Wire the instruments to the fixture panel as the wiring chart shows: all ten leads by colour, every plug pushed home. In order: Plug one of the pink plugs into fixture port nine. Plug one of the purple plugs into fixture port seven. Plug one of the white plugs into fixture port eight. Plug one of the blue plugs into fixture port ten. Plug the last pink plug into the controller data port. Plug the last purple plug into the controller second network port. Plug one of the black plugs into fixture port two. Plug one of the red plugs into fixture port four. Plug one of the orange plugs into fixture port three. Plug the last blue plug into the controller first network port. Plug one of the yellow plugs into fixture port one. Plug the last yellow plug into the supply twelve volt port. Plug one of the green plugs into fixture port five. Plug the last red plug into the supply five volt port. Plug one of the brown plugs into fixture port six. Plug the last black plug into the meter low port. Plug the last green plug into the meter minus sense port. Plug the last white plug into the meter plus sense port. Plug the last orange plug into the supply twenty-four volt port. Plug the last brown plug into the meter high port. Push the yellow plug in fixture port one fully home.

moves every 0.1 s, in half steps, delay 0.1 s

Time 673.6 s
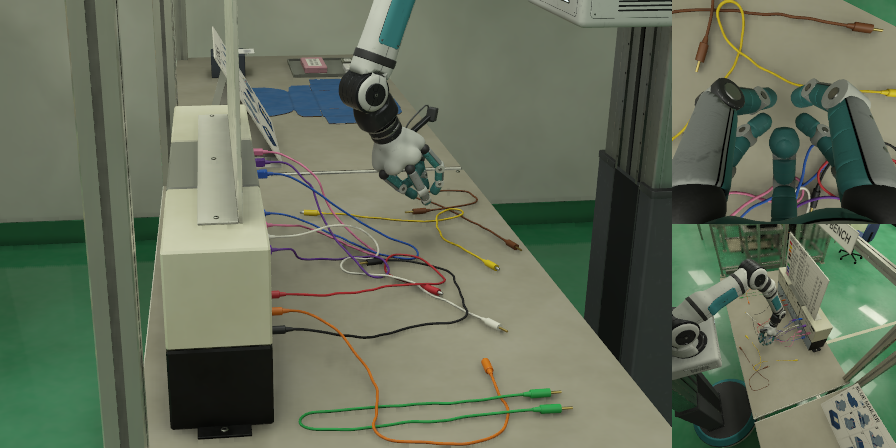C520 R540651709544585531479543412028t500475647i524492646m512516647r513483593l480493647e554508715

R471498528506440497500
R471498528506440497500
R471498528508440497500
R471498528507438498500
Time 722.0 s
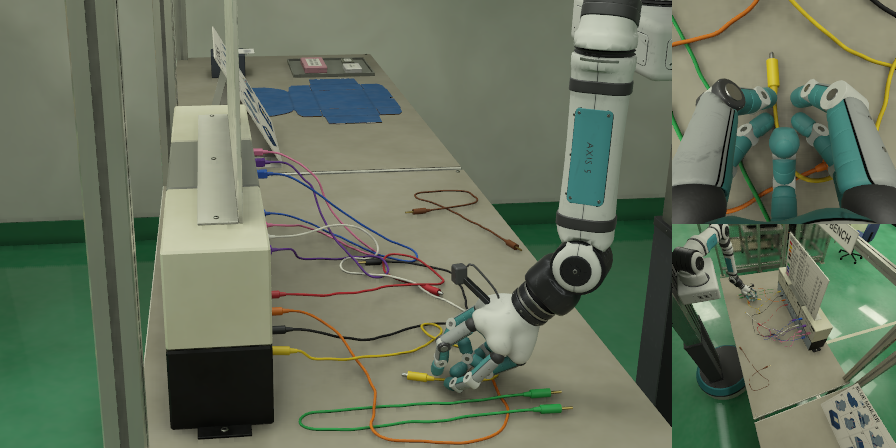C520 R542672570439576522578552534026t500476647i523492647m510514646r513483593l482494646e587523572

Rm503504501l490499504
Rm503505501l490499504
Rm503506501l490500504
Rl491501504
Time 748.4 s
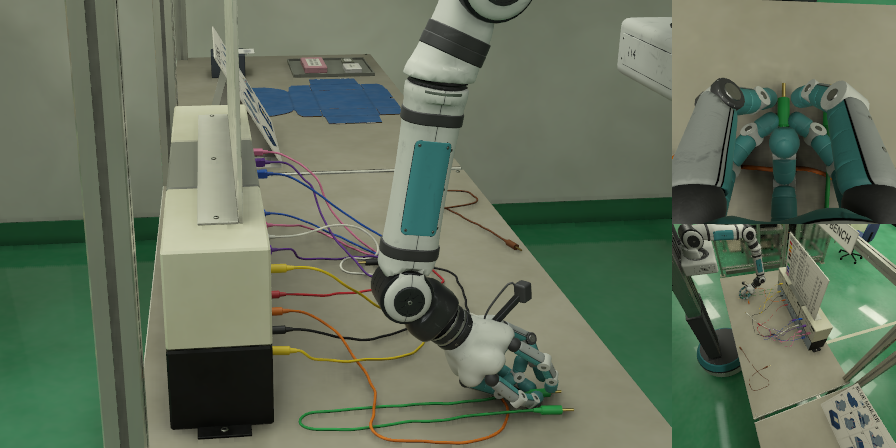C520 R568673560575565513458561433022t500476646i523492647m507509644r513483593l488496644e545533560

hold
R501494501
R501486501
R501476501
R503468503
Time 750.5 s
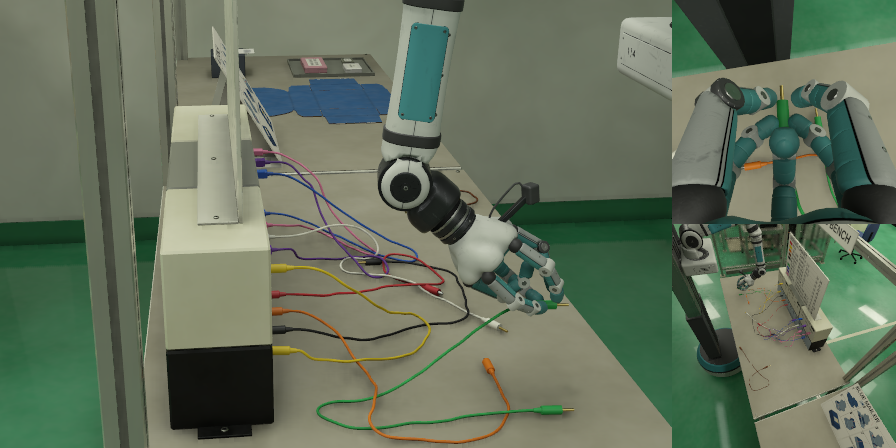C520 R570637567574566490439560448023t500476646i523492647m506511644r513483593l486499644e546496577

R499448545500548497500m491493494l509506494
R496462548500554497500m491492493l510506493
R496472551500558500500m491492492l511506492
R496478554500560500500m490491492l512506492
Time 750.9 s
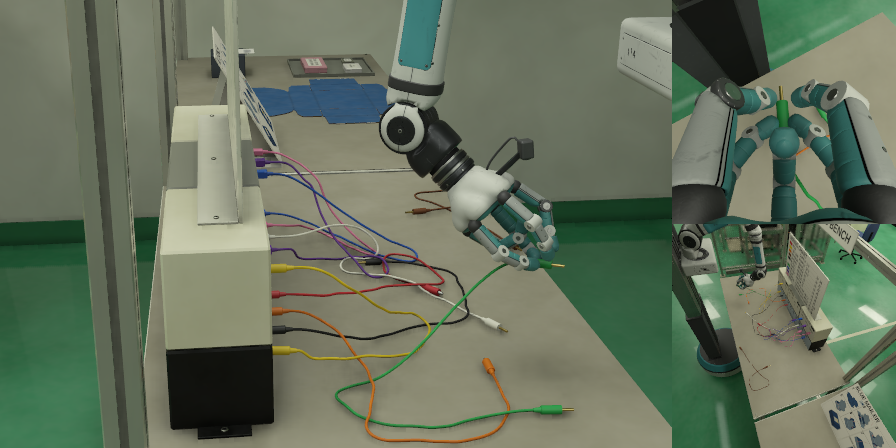C520 R568628577565566462424561476023t500476646i523492647m505511644r513483593l486499644e550487598

R496480554500562500500
R498480552500562500500
R498478550500560500500
R498478550500560500500
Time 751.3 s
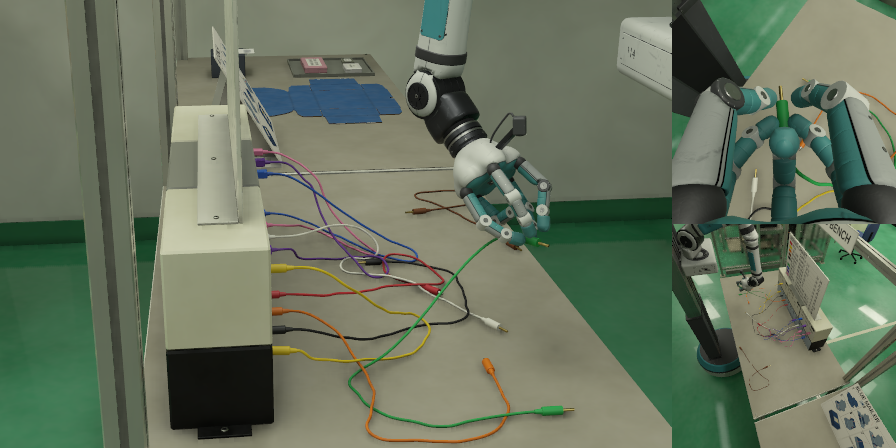C520 R566623587541566436422561513023t500476646i523492647m505511644r513483593l486499644e559482619

R495482550500560500500
R495486550500560500500
R489494550500558500500
R482504552500556500500
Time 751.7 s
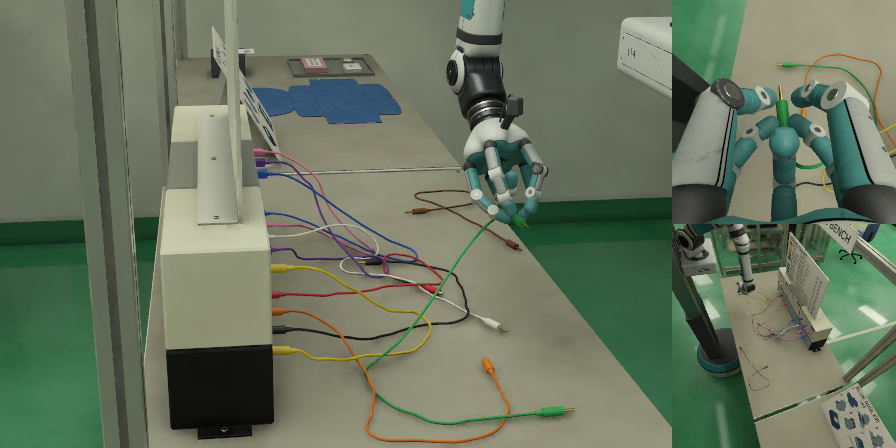C520 R563620598509566425435561546023t500476646i523492647m505511644r513483593l486499644e571479634

R478514553500558500500
R475520553500560500500
R472522553501560501500
R471524552501562501500
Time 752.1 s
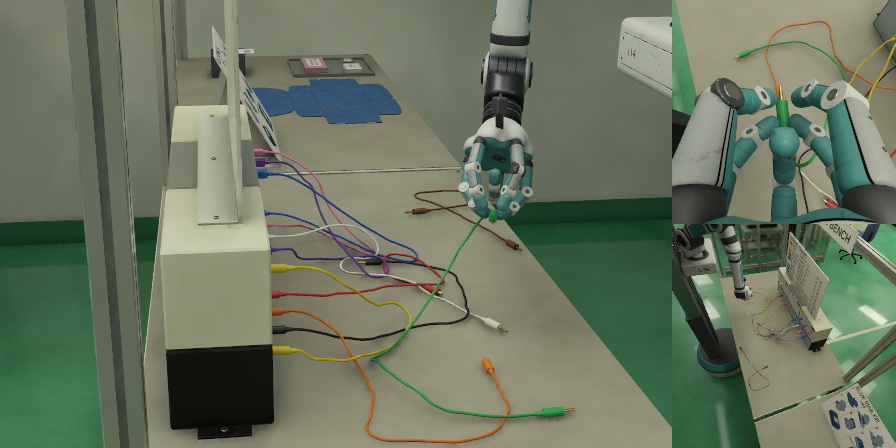C520 R556625610476565428461561569023t500476646i523492647m505511644r513483593l486499644e579483646

R471524552500562500500
R469524551501562499500
R467524551503562500500
R465526547501558501500
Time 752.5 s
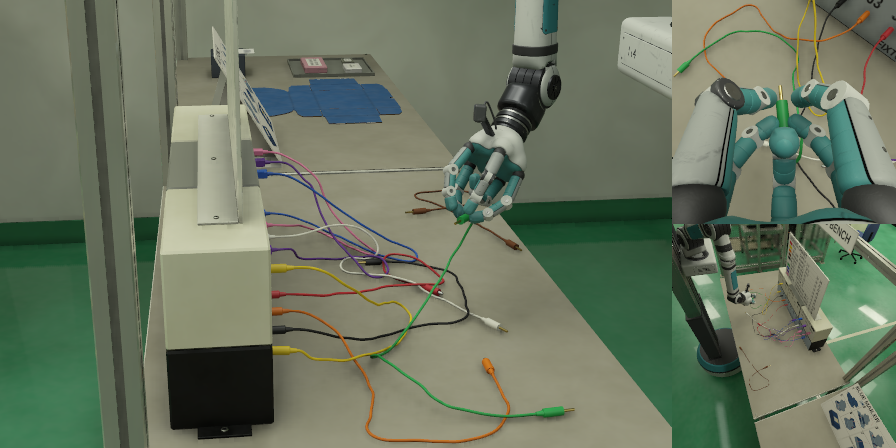C520 R548630622446566447497561579023t500476646i523492647m505511644r513483593l486499644e584487652

R453526539501552501500
R440528529503546500500
R424530517503538500500
R410530506503530500500
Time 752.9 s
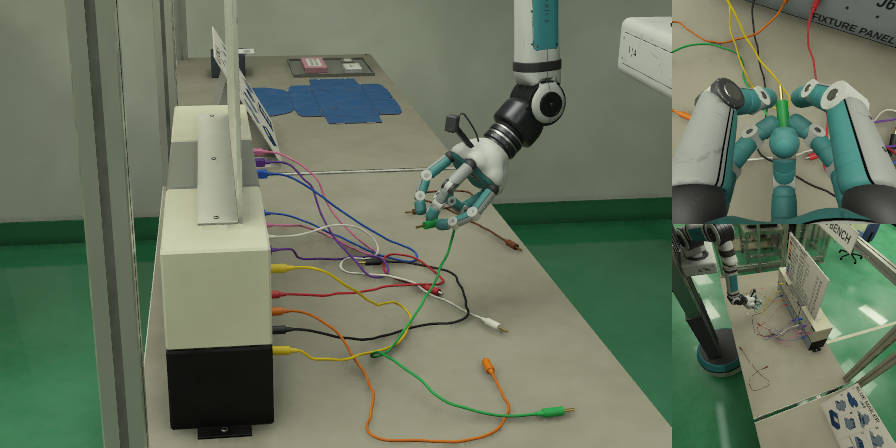C520 R538636630433566467522561576023t500476646i523492647m505511644r513483593l486499644e580492652

R400530502503526500500
R397532497500524500500
R395532495500522500500
R395530495503522500500
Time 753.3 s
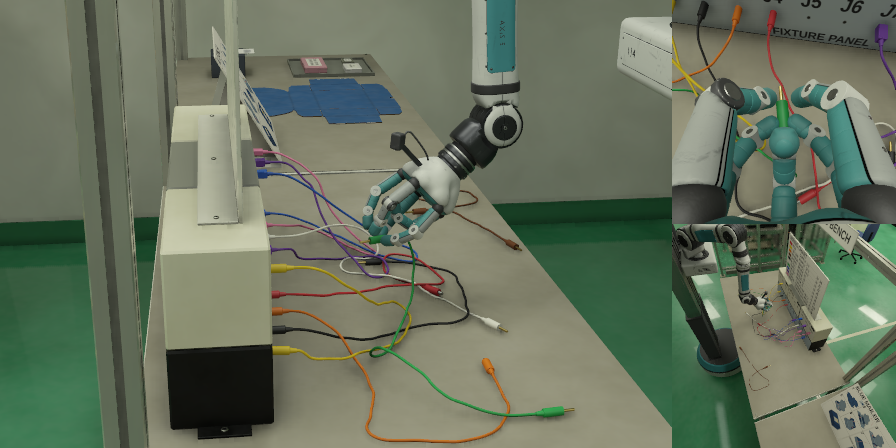C520 R513644631428567482539561570023t500476646i523492647m505511644r513483593l486499644e562501640

R401532495503522500500
R406534495501520501500
R416536493501514501500
R429536491500510500500
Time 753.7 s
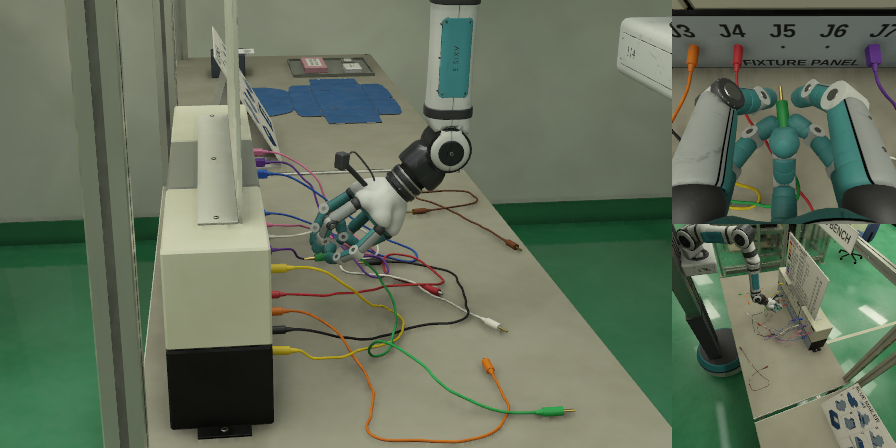C520 R495651631426567492548560564023t500476646i523492647m505511644r513483593l486499644e554507631

R447532492
R463526493
R477516495
R487506496
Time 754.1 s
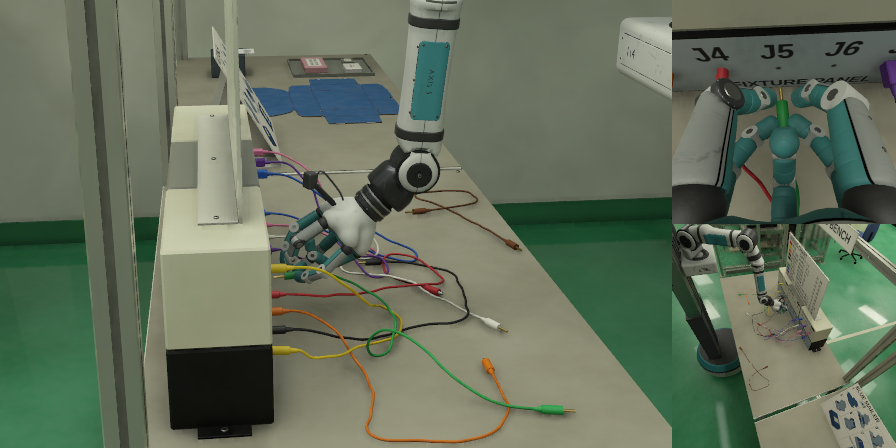C520 R484658630426567494550560563023t500476646i523492647m505511644r513483593l486499644e550516625

hold
hold
hold
hold
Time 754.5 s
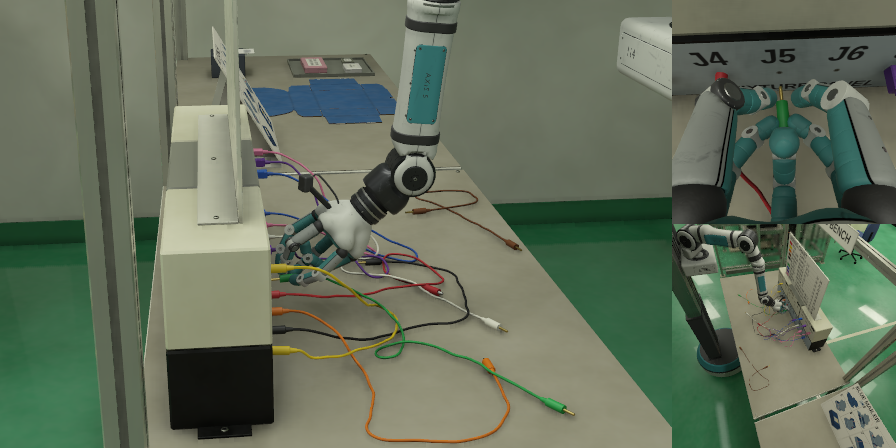C520 R483659630426567494550560563023t500476646i523492647m505511644r513483593l486499644e549517624

R501498499500502500500
hold
R503498497
hold
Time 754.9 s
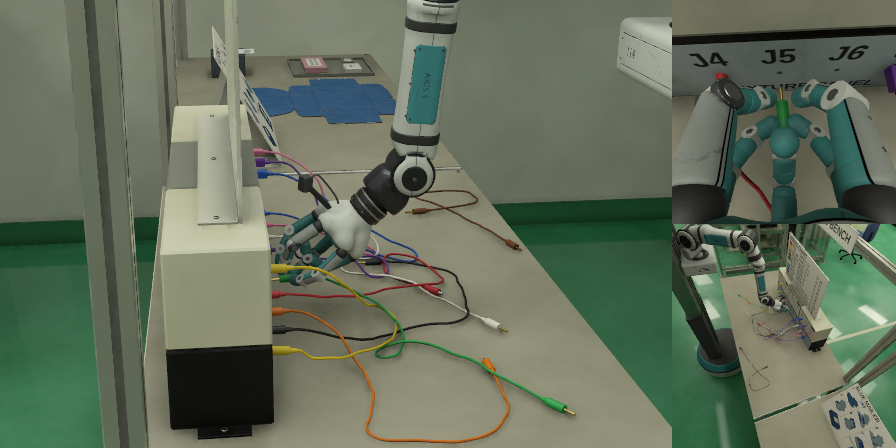C520 R483659630426567495550560562023t500476646i523492647m505511644r513483593l486499644e549517624

hold
hold
R497496500
R493496499501504501500
R490498496501506501500
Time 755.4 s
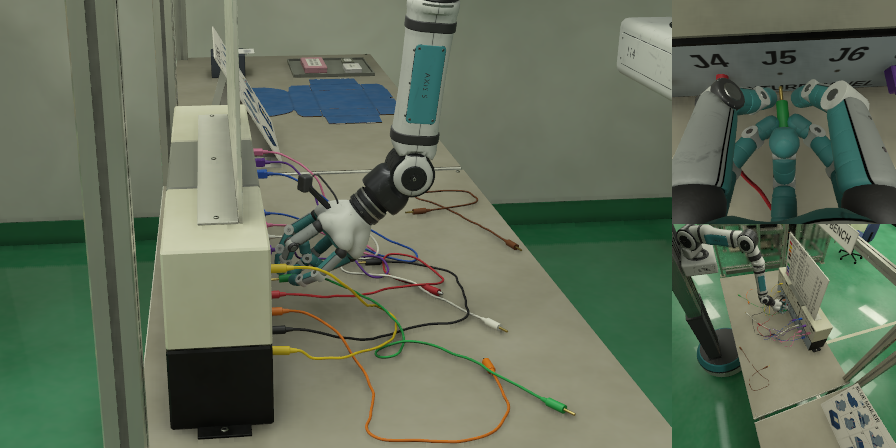C520 R482658630426567495550560562023t500476646i523492647m505511644r513483593l486499644e549517624

R487498493500506500500
R486498495
R487498499500502500500
R492498500
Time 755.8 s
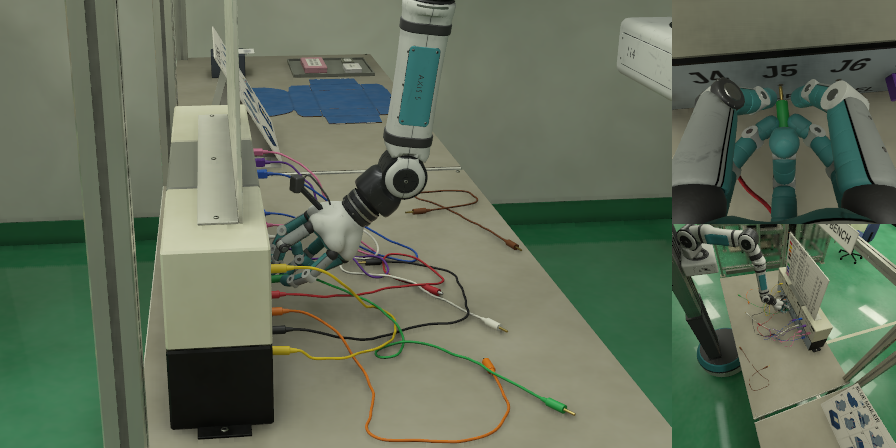C520 R479659629426567498553560560023t500476646i523492647m505511644r513483593l486499644e548517621

R496496499
R499498499
hold
hold
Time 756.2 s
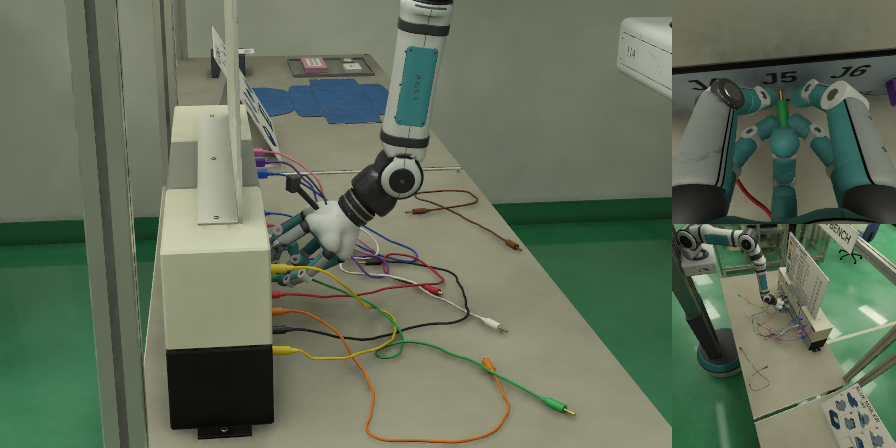C520 R478658629426567498553560560023t500476646i523492647m505511644r513483593l486499644e547517621

hold
R499498499500500508500
R496498499499500516500
R493500499499500518500
R490498499502500518500
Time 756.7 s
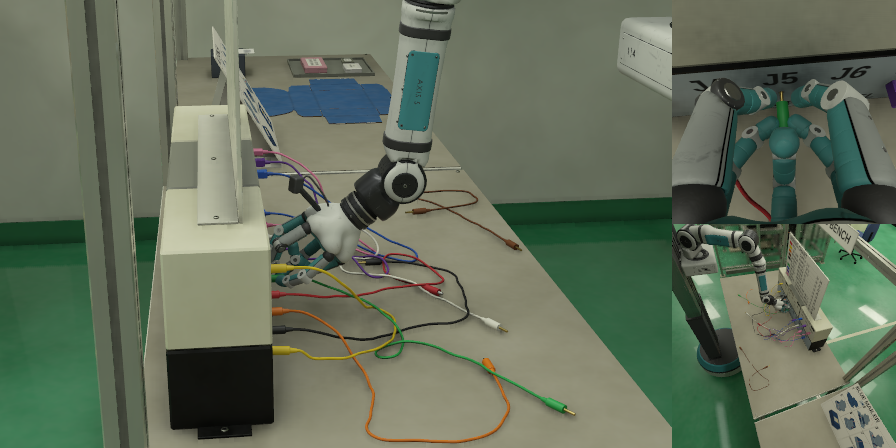C520 R478658628421562498549564560023t500476646i523492647m505512644r513483593l486500644e547521621

R492498500502500513500
hold
hold
hold
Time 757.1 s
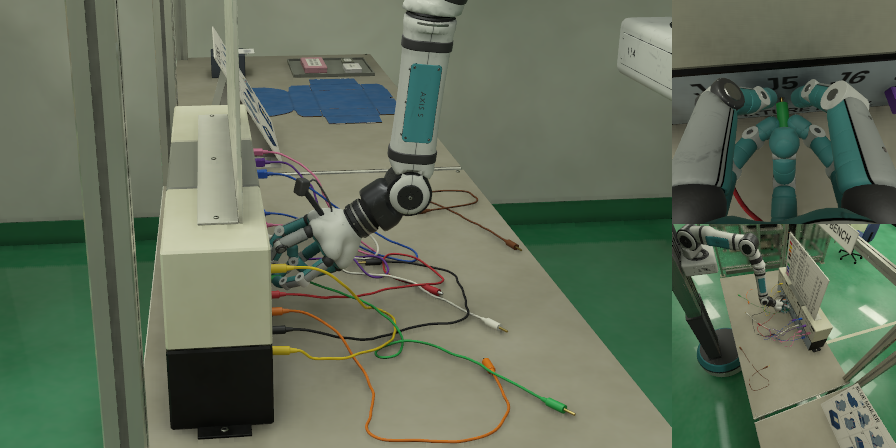C520 R476658628418557498544566560023t500476646i523492647m505512644r513483593l486500644e547523622

Rm502504499l495499499
Rm504506500l493498500
Rm504506500
Rm505505500l494497500
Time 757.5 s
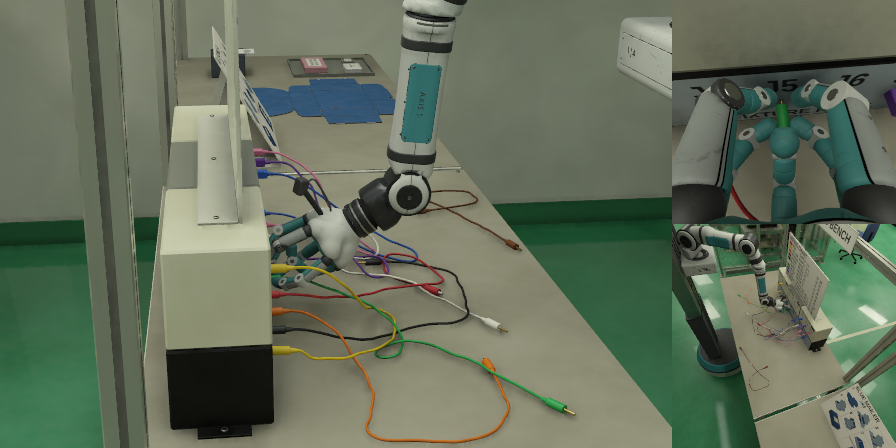C520 R476658628417556498544566560025t500476646i523492647m507515644r513483593l481499643e547523621

Rt500500501m504505500l496498500
Rt500501500m502503500l499499500
Rm501501500
hold
Rt500499500m500498501l502499501
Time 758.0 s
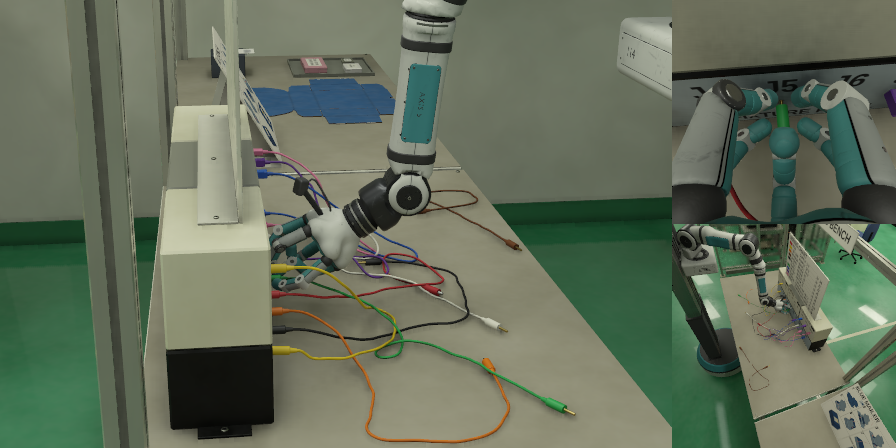C520 R476658628417556498544566560029t500477646i523492647m511520644r513483593l478497644e547523622

Rm500497502l502498502
Rm500497502l503498502
Rl502498502
Rl501499501
R506498500500498497500
R510500501500494494500
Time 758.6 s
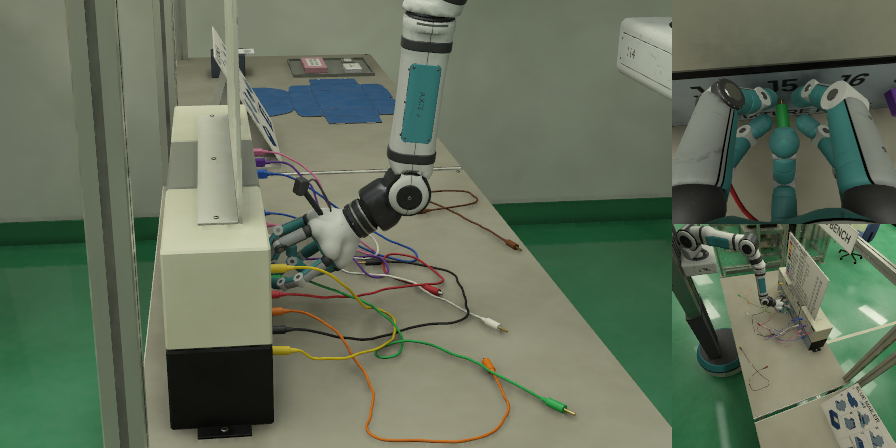C520 R476658628417556498544566560028t500476646i523492647m511517646r513483593l480495646e547523622

R516502504500490492500
R517502505500490489500m501500501
R514502502500490489500
R511502502500492492500
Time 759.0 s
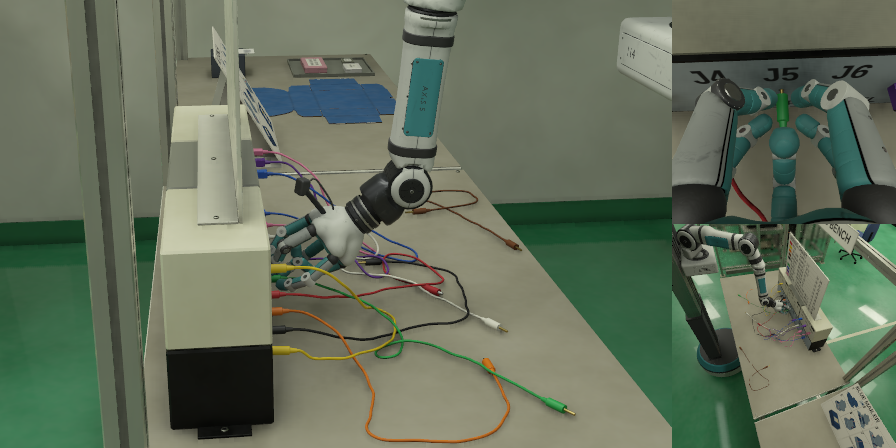C520 R479659629422562493545563563028t500476646i523492647m512517646r513483593l480495646e549521624

R507500501501496496500m500499500
Rl500499501
hold
Rl501499500
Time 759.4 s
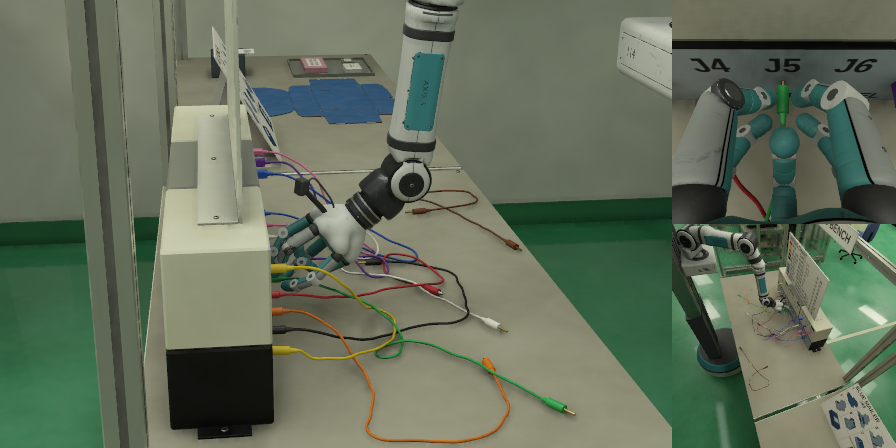C520 R480660629424564491545562565028t500476646i523492647m512517647r513483593l480494647e549520625

Rm496494500l507502500
Rm494492498l510503497
R503498500m493491496l511504496
Rm493490494l512504494
Rm493491495l511504495
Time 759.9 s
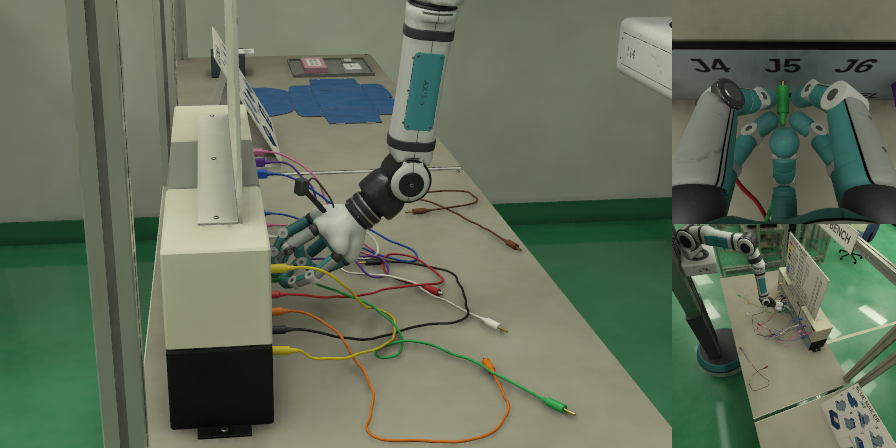C520 R480660629424564491545562565022t500476646i523492647m507509645r513483593l489496645e549520625

Rm493491494l511504494
Rm492491494
Rl510505493
Rm492492494
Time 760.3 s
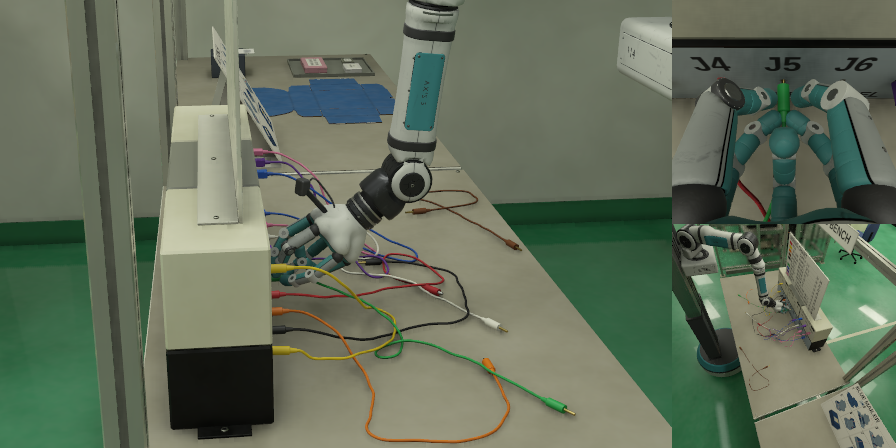C520 R480660629424564491545562565020t500476646i523492647m506506645r513483593l492496645e549520625

Rl510506493
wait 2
R494496497
R489494498
R486492498
R483492498
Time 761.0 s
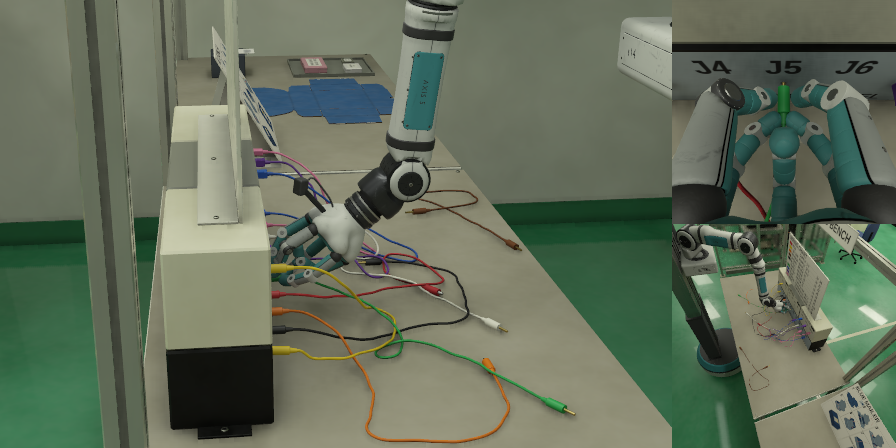C520 R479659629424565491545561565020t500476646i523492647m505508645r513483593l491498645e549520624

hold
hold
hold
R486494498
R483494498
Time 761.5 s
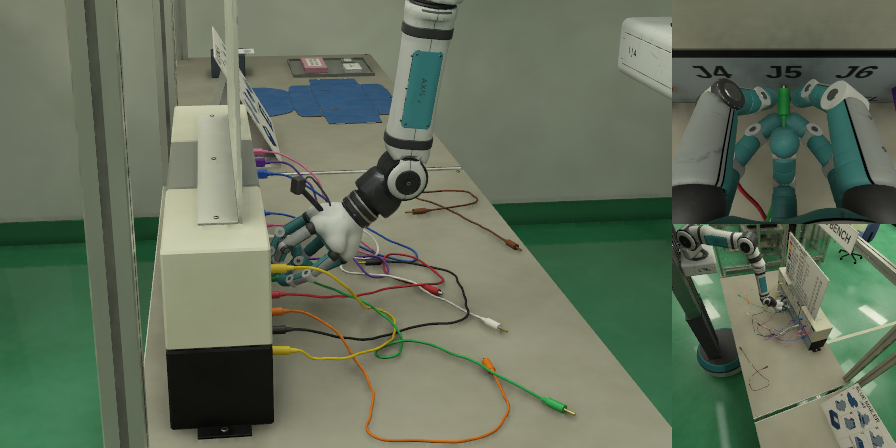C520 R479659629425565491545561565021t500476646i523492647m504509645r513483593l490499645e549520624

R480494498l512502493
R479494499m495488493
hold
R487496499
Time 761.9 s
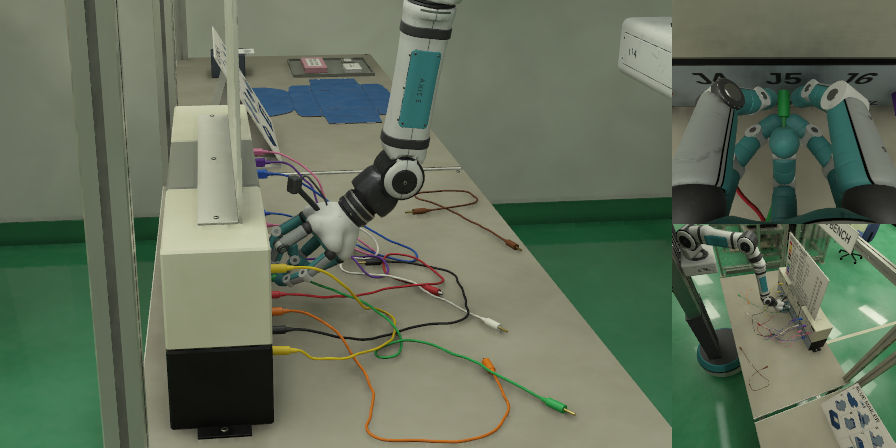C520 R477659629425565491545561565021t500476646i523492647m503510645r513483593l489500645e548520624

R493496499
R497500500
R497500500
hold
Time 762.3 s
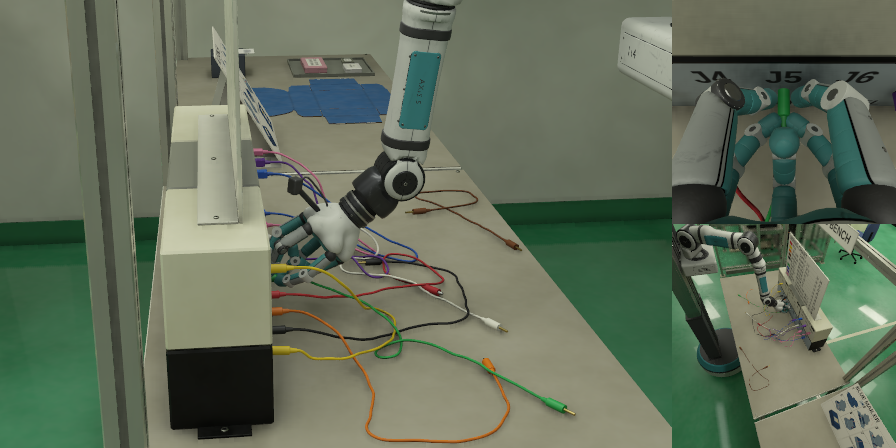C520 R478659629424565491545561565021t500476646i523492647m504509645r513483593l490498645e548520624

R496496499
hold
Rm503504500l495498500
Rm504506501l493498501
Rm504506500l493498500
Rm505505500l493497500
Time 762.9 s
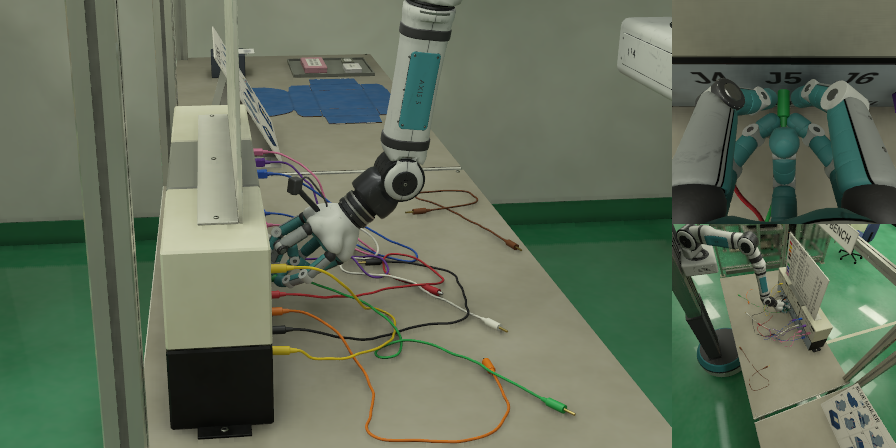C520 R477659629424564491545562565024t500476646i523492647m507512645r513483593l486497645e548520624

Rm505505500l493497500
Rl496498501
Rm502501502l499499502
hold
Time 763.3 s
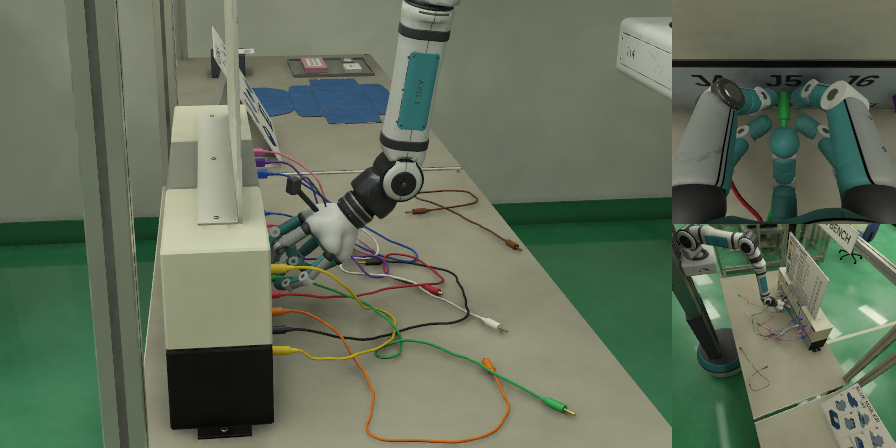C520 R477659629424564491545562565028t500476646i523492647m512518646r513483593l479494646e548520624

hold
hold
R506492500
R511486500
R523476502
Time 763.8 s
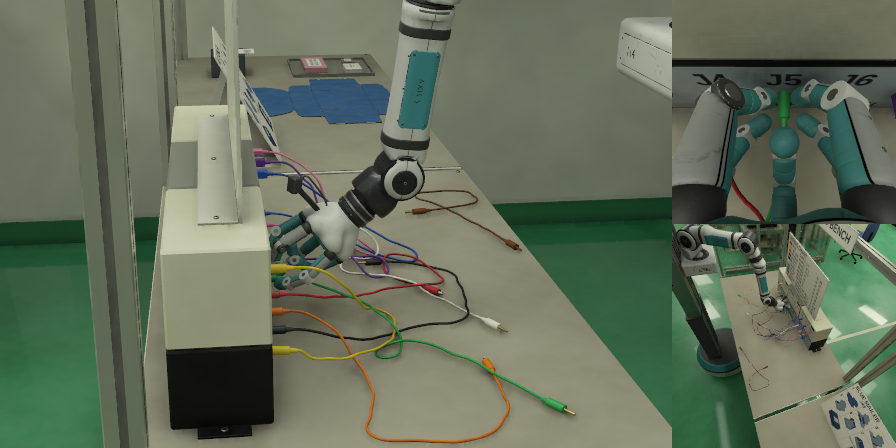C520 R478658629424564491545562565028t500476646i523492647m512517647r513483593l480494646e549519624

R533470503499498499500
R547466500500492497500
R556468492501484499500
R563474485500472500500
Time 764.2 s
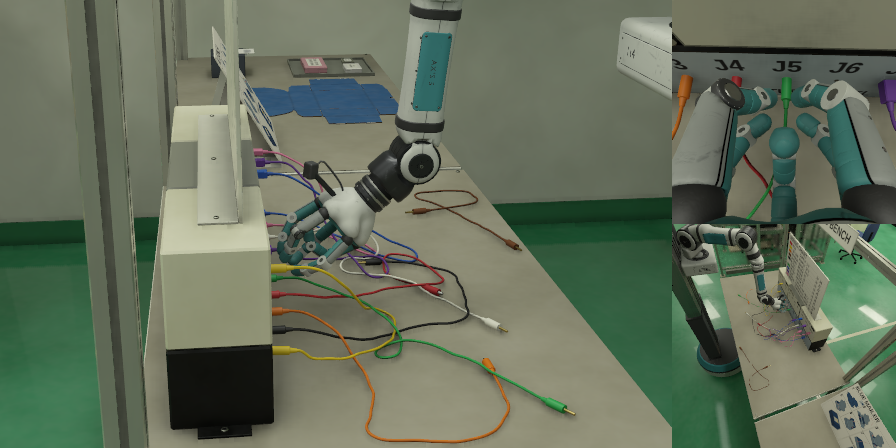C520 R487651628425565487541561568028t500476646i523492647m512517647r513483593l480494646e552510627

R564482478499460499500
R565488471499450499500
R565492468500442500500
R565496468500440500500
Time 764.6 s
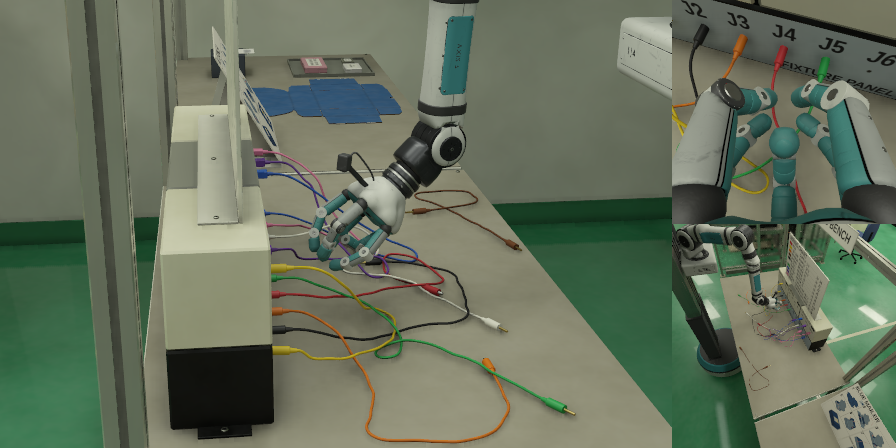C520 R501649622435566462516561578028t500476646i523492647m512517647r513483593l480494646e557507636

R565496471499440499500
R564494472499440499500
R563494474500440500500
R559496475500438500500
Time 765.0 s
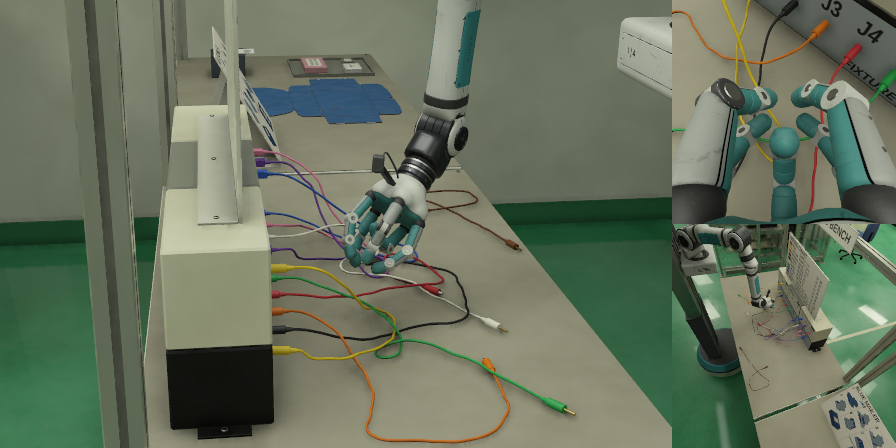C520 R514648616454566441486561578028t500476646i523492647m512517647r513483593l480494646e560507640

R554496480499438499500
R550496484499440499500
R546496488500440500500
R539496493501440499500
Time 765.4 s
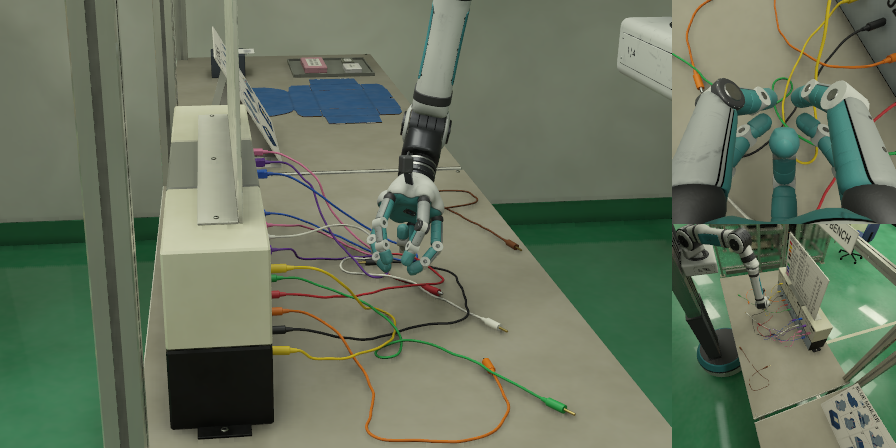C520 R527647611488565425449561561028t500476646i523492647m512517647r513483593l480494646e560509640

R532494495501440499500
R527494498500440500500
R523496502499440499500
R517496508500440497500
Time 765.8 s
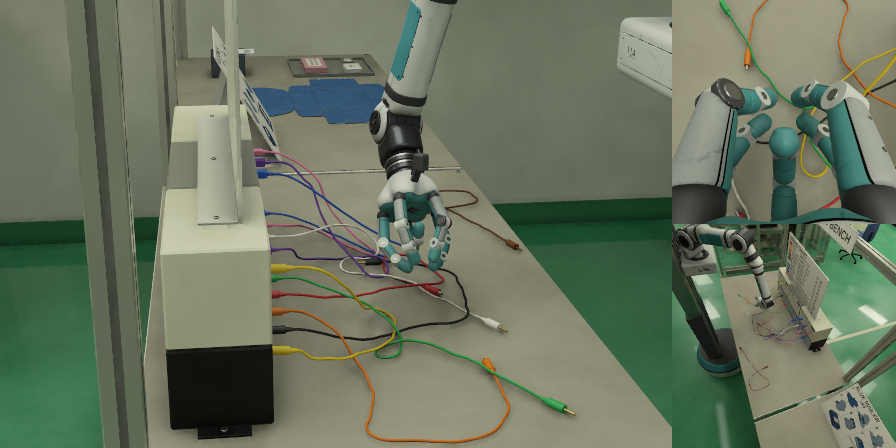C520 R534646611521565427428561534028t500476646i523492647m512517647r513483593l480494646e556512635

R512496511501440499500
R508496512500446500500
R503496511500456500500
R503496508500468500500
